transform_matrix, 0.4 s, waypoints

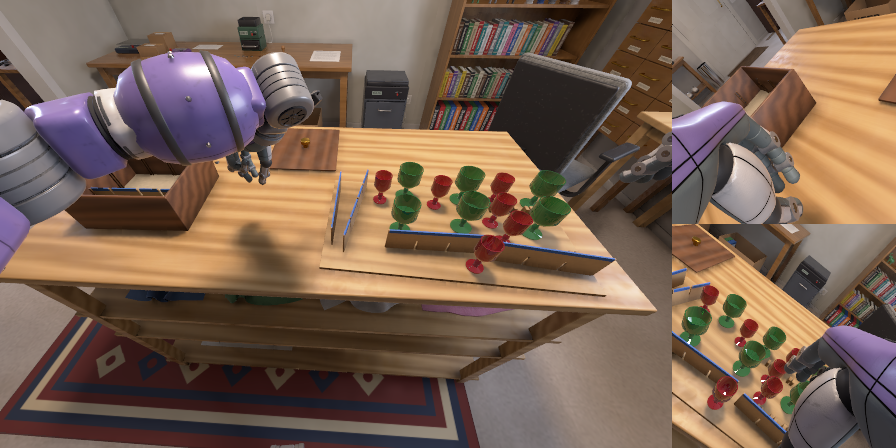R 345 -340 291, 0 0 -100, 100 0 0, 96, tips 15 -12 123, 21 106 124, 4 106 125, -13 107 122. L 594 167 142, 3 6 -100, -48 -88 -6, 12, tips 15 -33 124, 24 -60 126, 6 -60 125, -10 -40 66. Base. Head 0 48. Camera 176 0 456, 67 0 -74, 0 -100 0
right matrix: 0.000 1.000 0.000 0.345 1.000 0.000 0.000 -0.340 0.000 0.000 -1.000 0.291; gripper: 0.096; thumb: 0.015 -0.012 0.123; index: 0.021 0.106 0.124; middle: 0.004 0.106 0.125; ring: -0.013 0.107 0.122
left matrix: 0.878 -0.478 0.026 0.594 -0.479 -0.876 0.055 0.167 -0.003 -0.061 -0.998 0.142; gripper: 0.012; thumb: 0.015 -0.033 0.124; index: 0.024 -0.060 0.126; middle: 0.006 -0.060 0.125; ring: -0.010 -0.040 0.066
base: 0.000 0.000 0.000
head: 0.001 0.837

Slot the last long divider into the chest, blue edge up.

right matrix: 0.000 1.000 0.000 0.345 1.000 0.000 0.001 -0.340 0.001 0.000 -1.000 0.290
left matrix: 0.878 -0.478 0.026 0.594 -0.478 -0.876 0.056 0.167 -0.004 -0.061 -0.998 0.142; middle: 0.006 -0.061 0.125
base: 0.009 -0.068 0.040
